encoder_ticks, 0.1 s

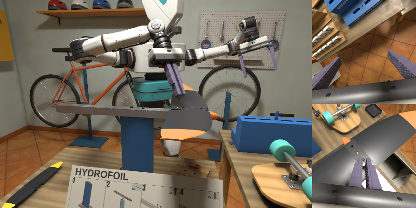R joints 99 46 -79 108 -107 85 55, 567 -181 448, 56 6 -82, 12 -99 1, 9. L joints 124 72 -95 108 -87 99 -25, 458 392 484, 34 8 -94, -80 -50 -33, 128. Torso joints 378. Base. Camera 1102 -547 588, -86 44 -27, 46 89 1
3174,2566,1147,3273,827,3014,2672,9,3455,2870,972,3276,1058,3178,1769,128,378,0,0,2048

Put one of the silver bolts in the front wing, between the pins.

3160,2549,1137,3232,808,2987,2653,0,3454,2871,972,3276,1058,3178,1769,128,379,0,0,2048
